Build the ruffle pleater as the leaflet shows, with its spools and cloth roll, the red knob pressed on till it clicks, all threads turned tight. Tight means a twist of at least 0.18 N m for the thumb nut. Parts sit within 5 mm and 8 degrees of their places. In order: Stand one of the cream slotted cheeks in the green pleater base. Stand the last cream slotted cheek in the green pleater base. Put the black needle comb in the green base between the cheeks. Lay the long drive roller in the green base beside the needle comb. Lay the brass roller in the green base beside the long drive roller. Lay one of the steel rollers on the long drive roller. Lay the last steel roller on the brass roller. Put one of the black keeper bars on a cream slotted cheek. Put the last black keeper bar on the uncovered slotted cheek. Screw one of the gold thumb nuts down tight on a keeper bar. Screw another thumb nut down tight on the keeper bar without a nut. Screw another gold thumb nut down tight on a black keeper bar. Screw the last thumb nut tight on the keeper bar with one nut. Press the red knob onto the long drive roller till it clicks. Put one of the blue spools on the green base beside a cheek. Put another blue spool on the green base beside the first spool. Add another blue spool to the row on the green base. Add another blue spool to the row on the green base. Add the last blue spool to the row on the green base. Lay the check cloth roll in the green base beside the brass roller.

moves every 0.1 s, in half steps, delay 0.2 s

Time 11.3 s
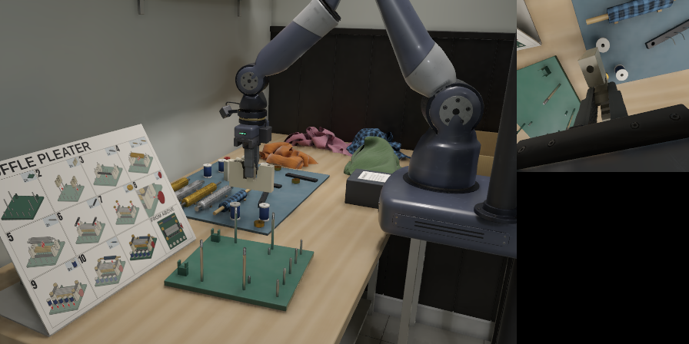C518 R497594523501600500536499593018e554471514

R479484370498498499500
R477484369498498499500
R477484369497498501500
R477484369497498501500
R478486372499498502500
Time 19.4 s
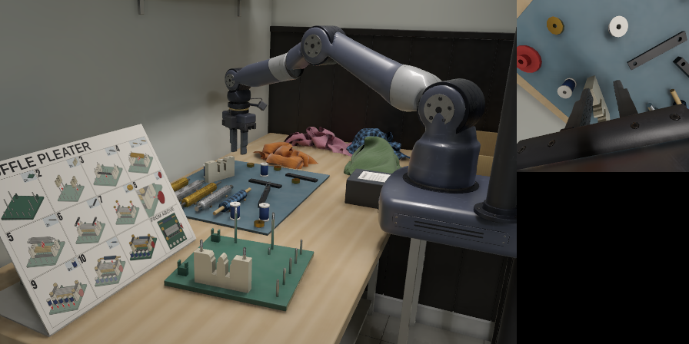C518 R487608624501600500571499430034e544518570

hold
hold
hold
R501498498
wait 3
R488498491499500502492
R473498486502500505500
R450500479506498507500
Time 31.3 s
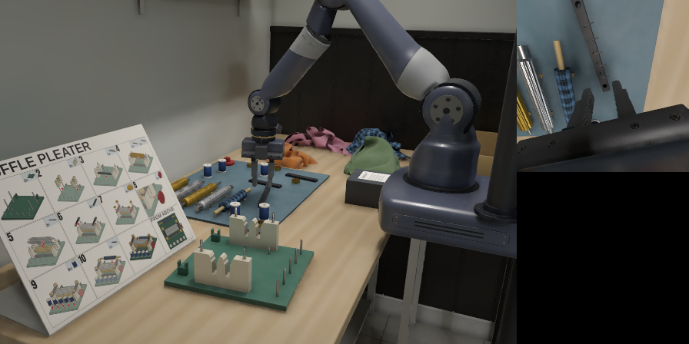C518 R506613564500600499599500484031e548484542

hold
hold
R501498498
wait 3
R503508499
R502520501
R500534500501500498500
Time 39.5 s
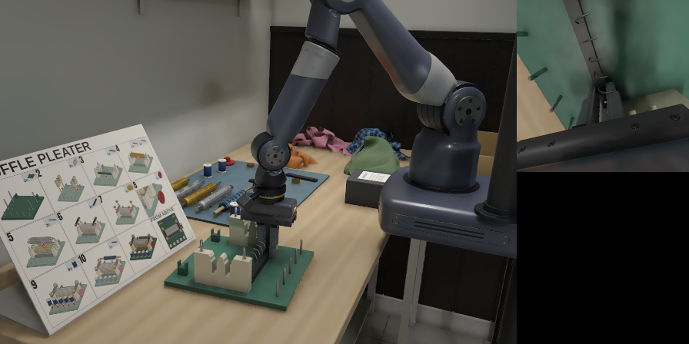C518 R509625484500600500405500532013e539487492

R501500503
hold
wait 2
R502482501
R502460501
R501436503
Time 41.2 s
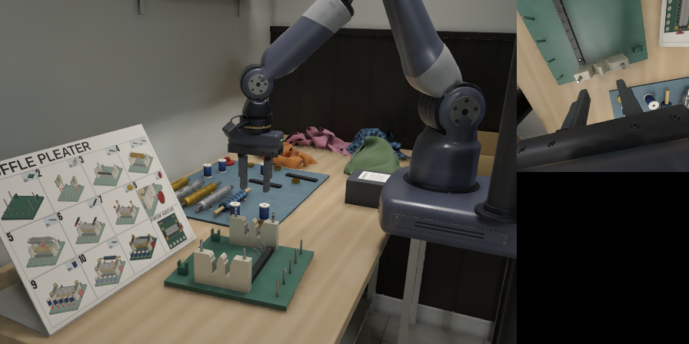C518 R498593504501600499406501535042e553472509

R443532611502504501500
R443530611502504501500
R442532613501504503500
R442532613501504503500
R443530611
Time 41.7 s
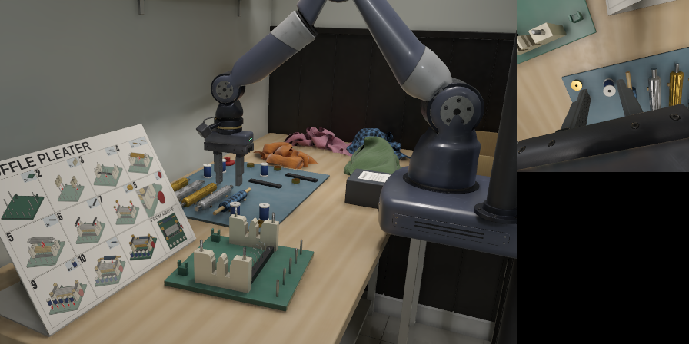C518 R481601535501600499407501538042e540485525

R443530611502504501500
R444532607
R451534595501504503500
R461534575
R477534545
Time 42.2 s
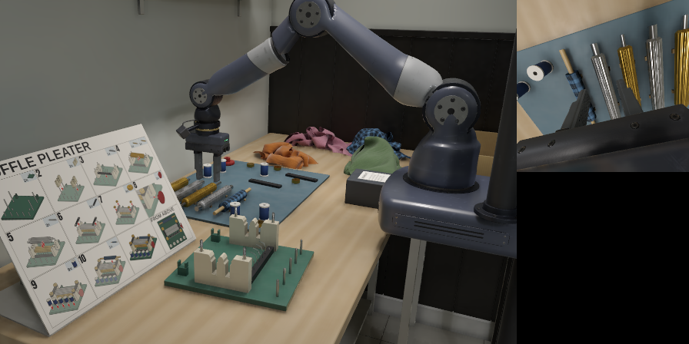C518 R466610565501600500409501541042e531506541

R491532518
R498520506
hold
R503498499500500500500
R503498499
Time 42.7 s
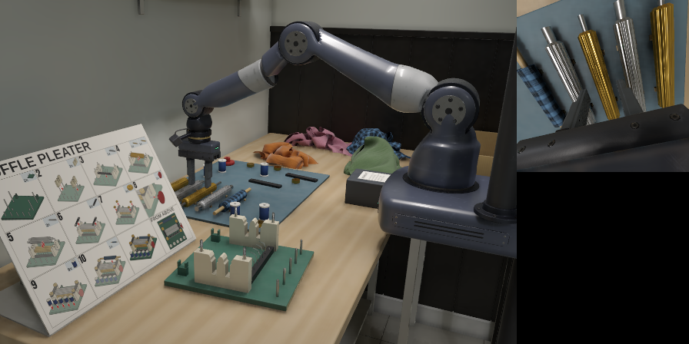C518 R461618574500600500409500542042e528515545

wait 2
R501508498500502500500
R501516498
R501522498
R501526498
R501522498
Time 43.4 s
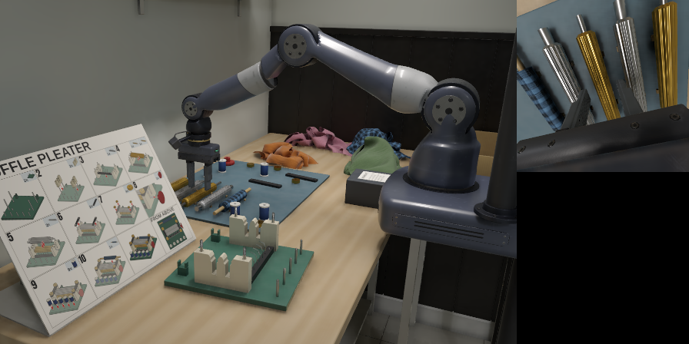C518 R461620573500600500409500543042e528518545

R502514501
R502508501
hold
hold
R503498499500500500460
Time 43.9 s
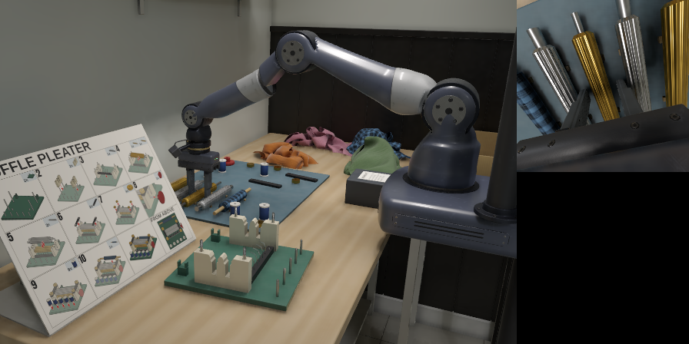C518 R461625573500600500409500543042e527521545

R502498501500500500460
R502498501502500501461
hold
hold
hold
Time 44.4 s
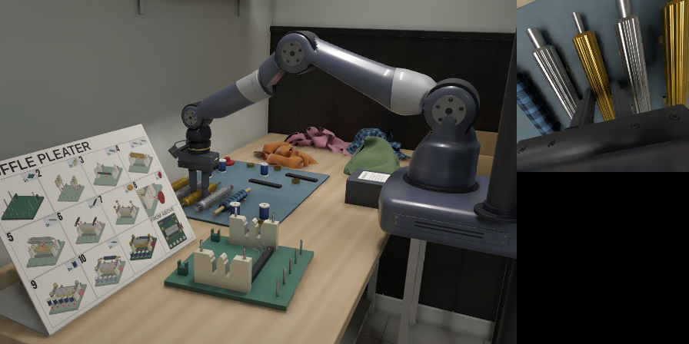C518 R461625573500600500410500543025e527520545

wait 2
R503478499
R505458493498500499500
R511436470498500495500
R523428440495498490500
R533438406491496479500
R545454380485496471500
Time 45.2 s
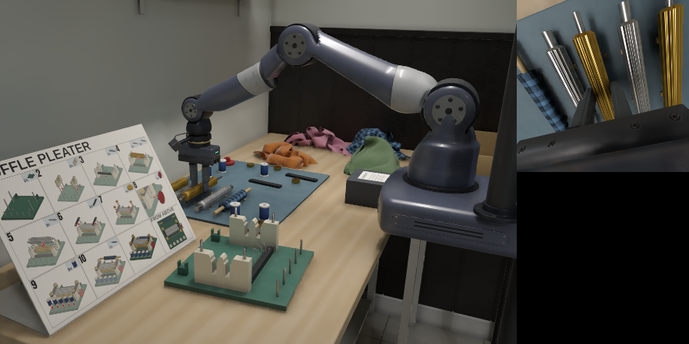C518 R463616569503600499410503543025e529511541

R550464367484496468500
R550466369486496469500
R552466368487496467500
R551466370486496469500
R550466367486496469500
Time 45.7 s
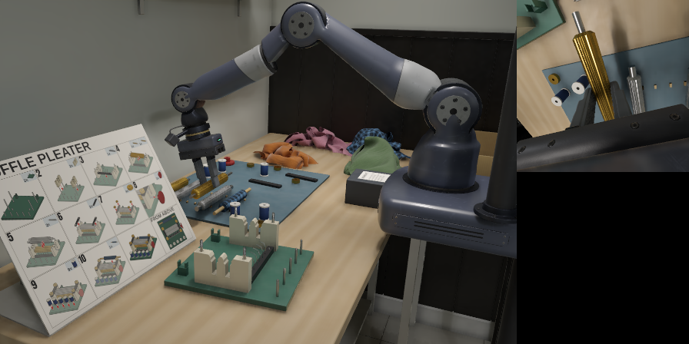C518 R475606536529595488413532537025e528504526

R550466369487496467500
R550466369489496468500
R550466369489496468500
R551472372485496466500
R548482379486496465500
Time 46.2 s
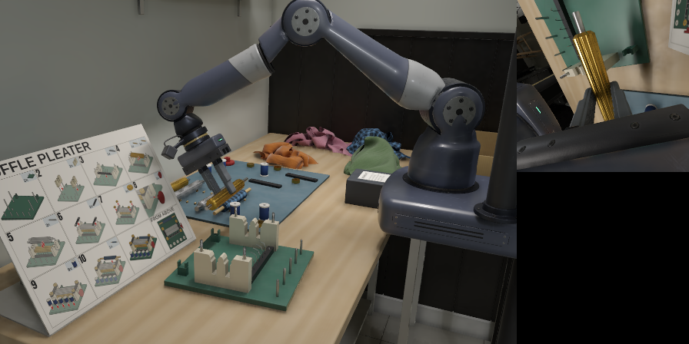C518 R488598500556580480425559529025e526503509

R537508403490498475500
R525532433494498487500
R515542465
R506538489499500497500
R502522501
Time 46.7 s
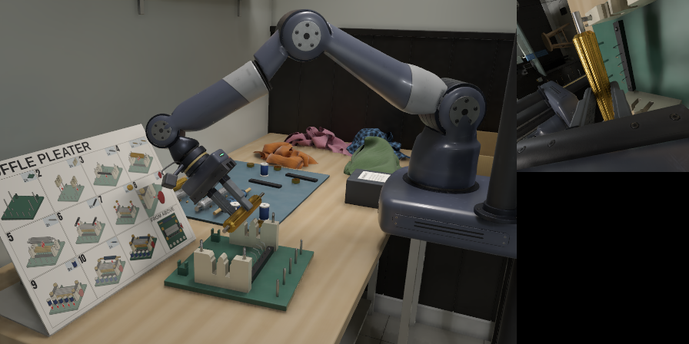C518 R498600474572565475439576521025e523512498

hold
R502496501
hold
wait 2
R506500502499500497500
R507506503497500497500
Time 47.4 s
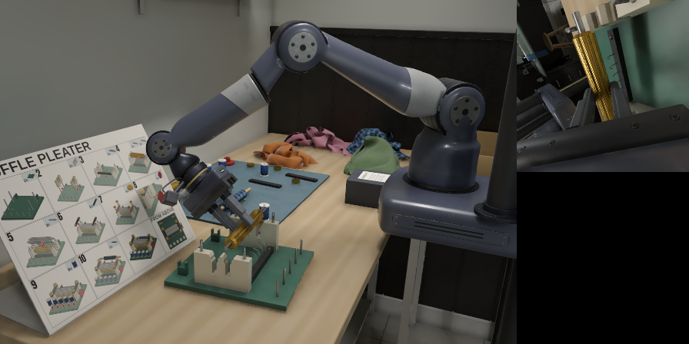C518 R498605473572564475439576521025e522514498

R505508504
R503506503
R502504501
R502506501
R502512501
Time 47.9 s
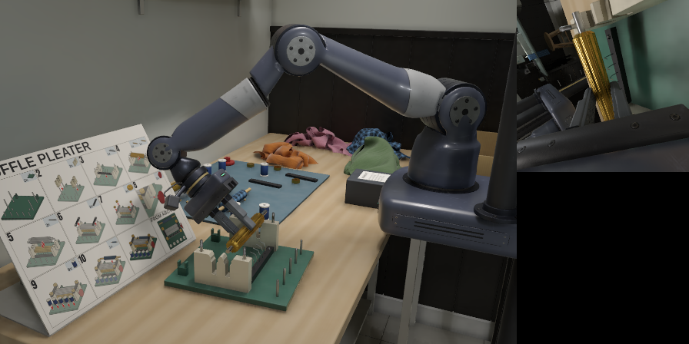C518 R499608474573563474440577520025e521517498

R502520501
R502526501
R502530501
R502530501
R502524501
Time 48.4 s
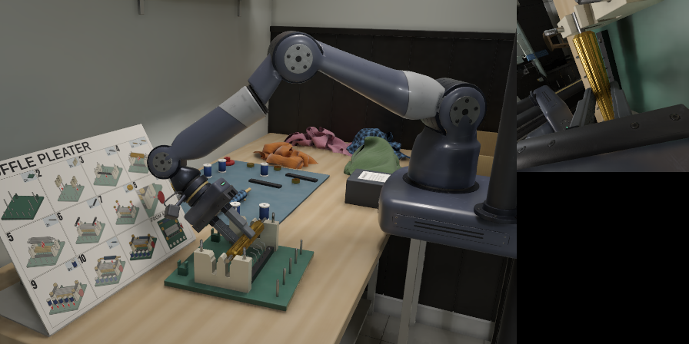C518 R498614474573563475440578520025e520522498

R503514503
R501504503
hold
hold
R504500501499500502500
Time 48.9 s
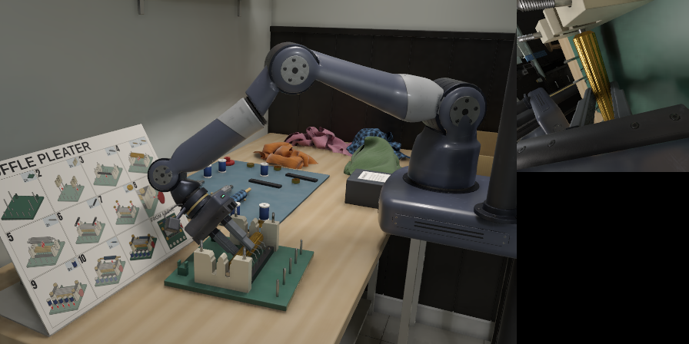C518 R498619474573563474441578520025e519526498

hold
hold
R504502500499500502510
R504502500499500502507
hold
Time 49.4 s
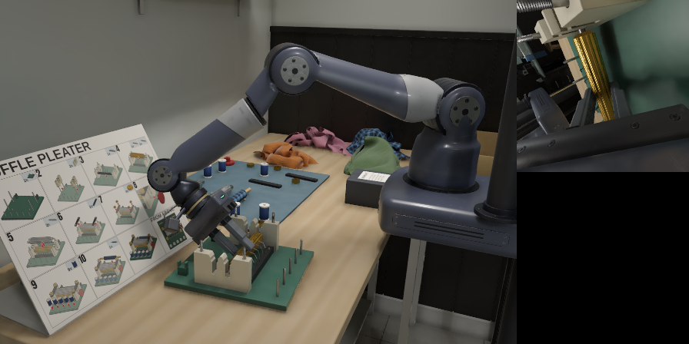C518 R498619474573563474440578521030e519525498

hold
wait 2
R492490505
R482478508
R484456509
R488436508
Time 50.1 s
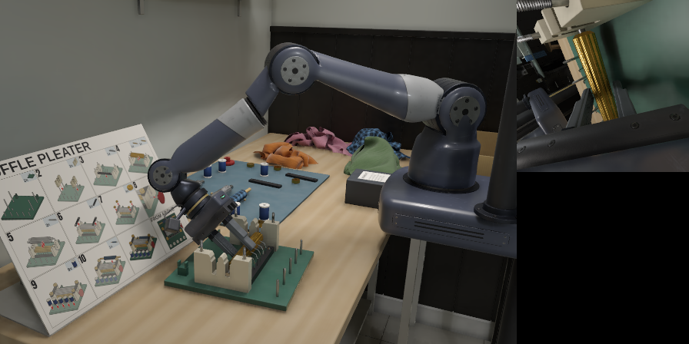C518 R497618474573563474440577520032e519526498

R489426517
R485426533502500505503
R472450564510502525500
R455476592518502548500
R442494613522502555500
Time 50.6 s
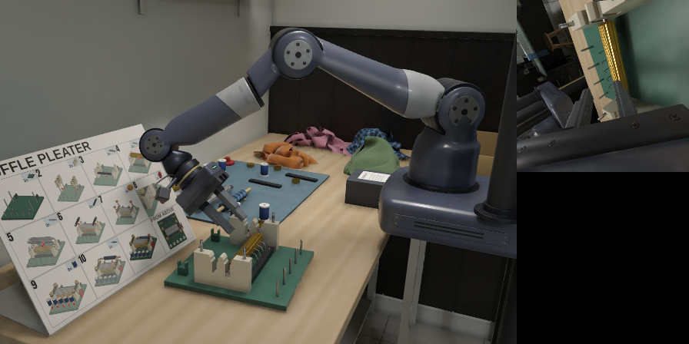C518 R492601480570567475437574522035e522512503

R437502622523502553500
R436506625523502553500
R436504625522502555500
R434500625520502555500
R434500625520502550500
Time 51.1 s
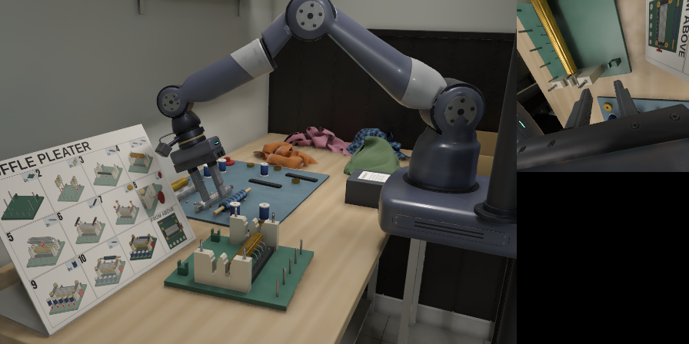C518 R475601511528595490411530534035e530496515

R438500624516504538500
R441498623512504526500
R441500621510504519500
R441500621510502519500
R443500622507502520500
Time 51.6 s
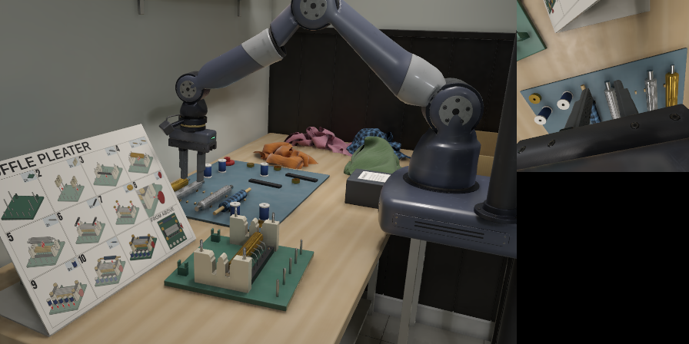C518 R457601545493600503408493539035e532498529

R445502618507504520500
R449516607508504518500
R455534592508502518500
R469552565
R481562538
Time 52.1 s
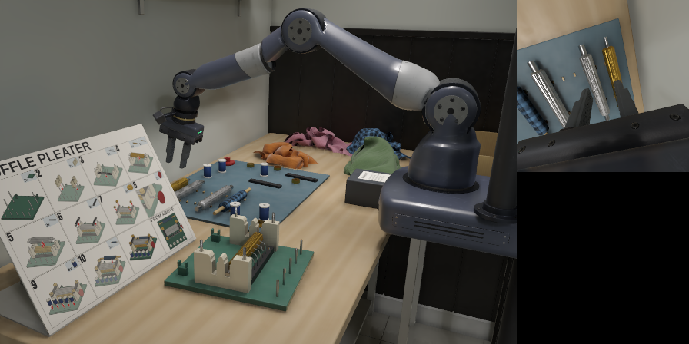C518 R442603576477597511412475540035e528514542

R492558516
R498544506501502503500
R502522501
R503508499500500500500
hold
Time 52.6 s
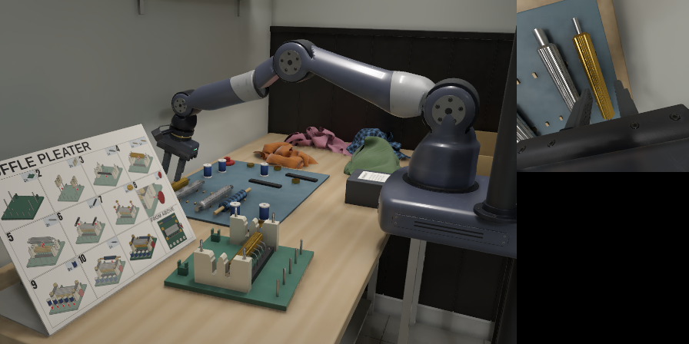C518 R439617584474596512413471540035e526527546

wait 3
R503498499
hold
R503498499
hold
hold
R501508498
R500518500
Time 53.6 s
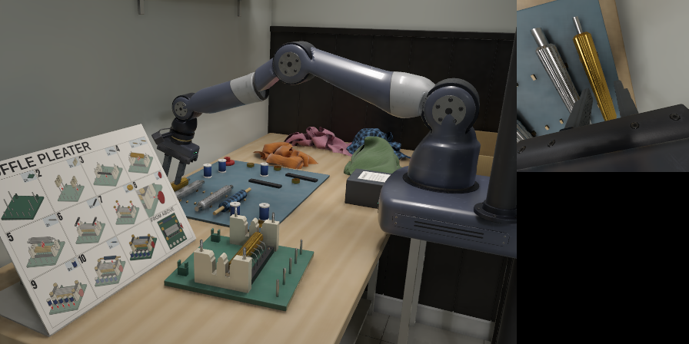C518 R439618584474596512413471540035e526527546

R500524500
R500526500
R500522500
R503518499
hold
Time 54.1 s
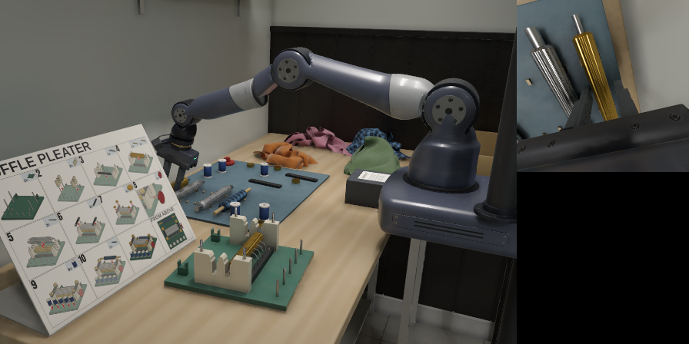C518 R438623583474596512413471540035e525532546

hold
R502498501
R502498501499500502465
hold
hold
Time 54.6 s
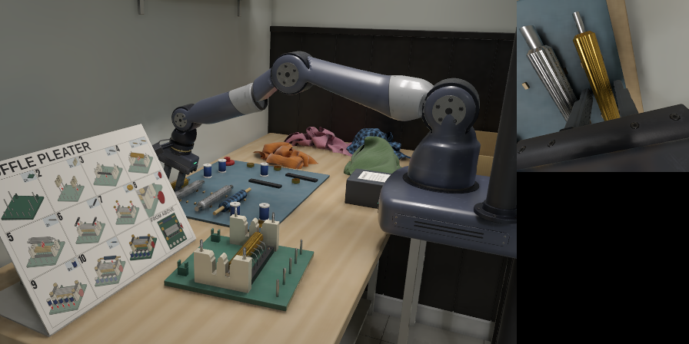C518 R438625583474596512413471540035e525533546

hold
hold
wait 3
R503478499
R503456497
R509426488
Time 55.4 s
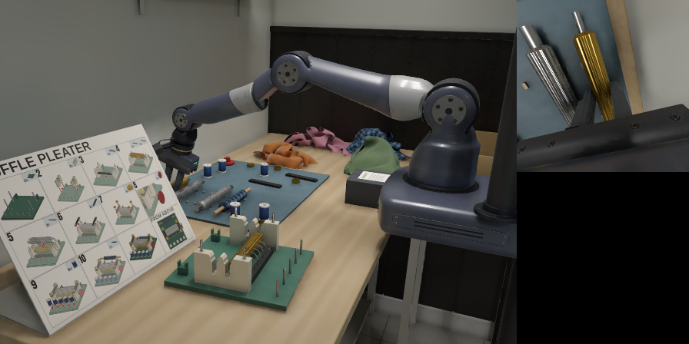C518 R438625583474596512413471540025e525531546

R521410472501500498500
R541416443497498492500
R560438416493496485500
R573462397492496482500
R582476386493496480500
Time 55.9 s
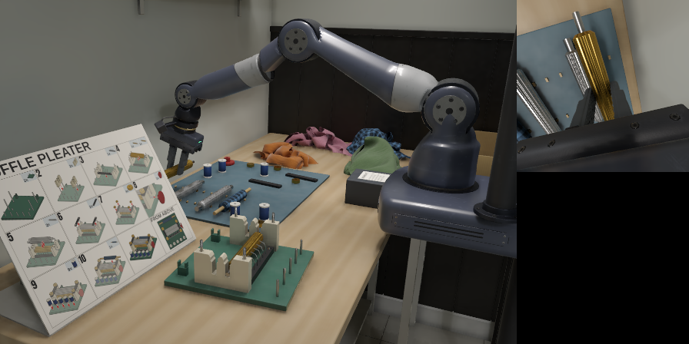C518 R446606572479597509411477540025e529509540

R584484380493496480500
R578486378491496479500
R573486376490498477500
R570486372488498474500
R567484367486496465500
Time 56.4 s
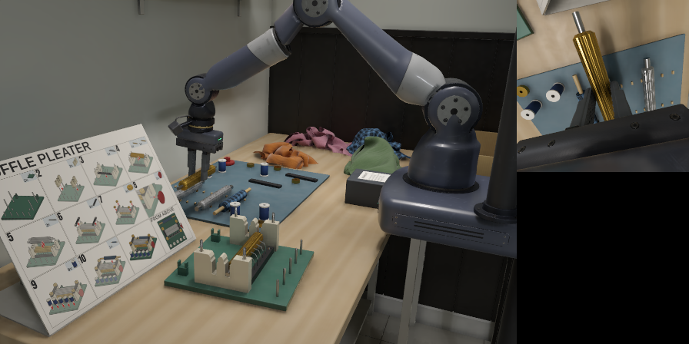C518 R467602539498600501408497538025e535492525

R563482368482496457500
R555482367482496452500
R551482365482496452500
R548484362482496451500
R545488363481496448500
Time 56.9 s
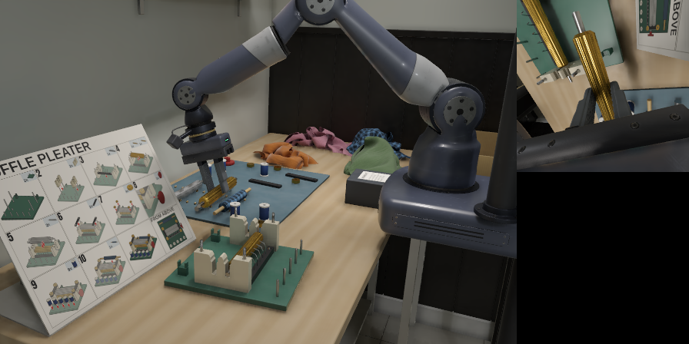C518 R483599503536593487413538532025e532494510

R539502386484498458500
R531516413488498470500
R518530451
R507536481498500495500
R503522497
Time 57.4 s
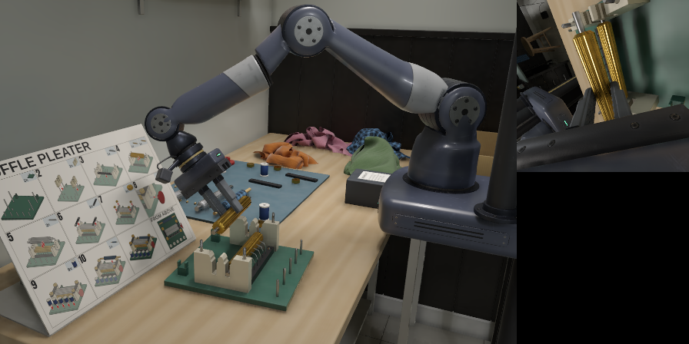C518 R492602476563575479429567524025e524509498

hold
hold
hold
R502500501
R500504500
R500506500
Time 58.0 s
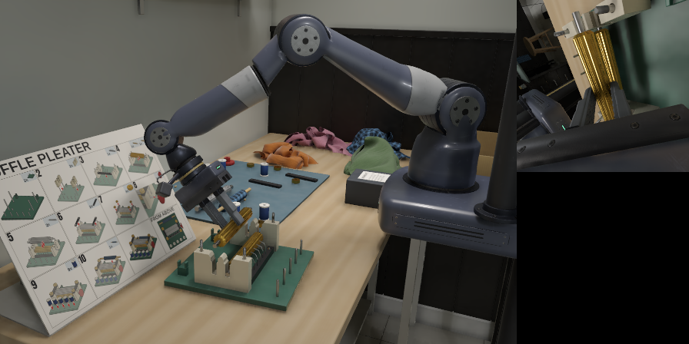C518 R492605476564574479430567524025e523512498

R502504501
R501504503498500499500
R501506503
R502512501
R502520501
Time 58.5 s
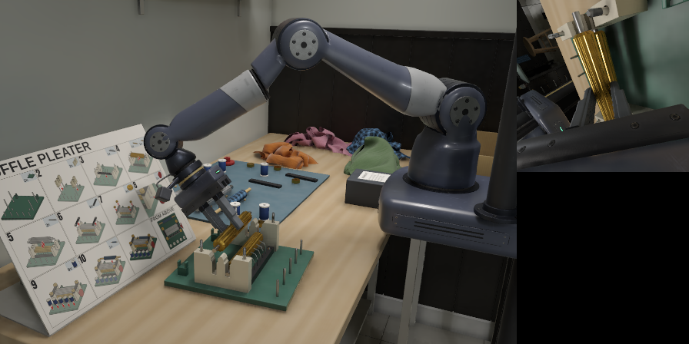C518 R491608476564574478430567524025e522514498

R502526501
R502528501
R504528501
R502524501
R502514501
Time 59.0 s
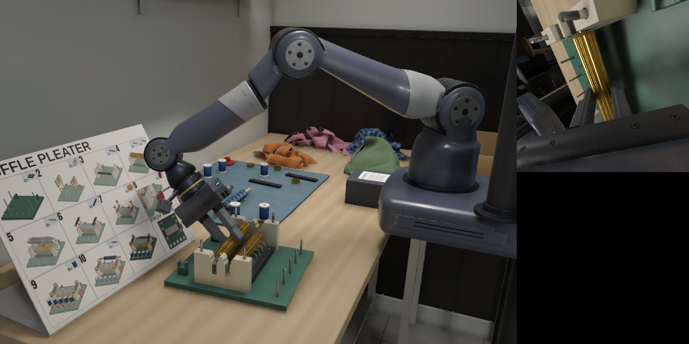C518 R492616475564574478430567524025e520520498

R502504501
hold
hold
R502500501500500500510
R502500501500500500507
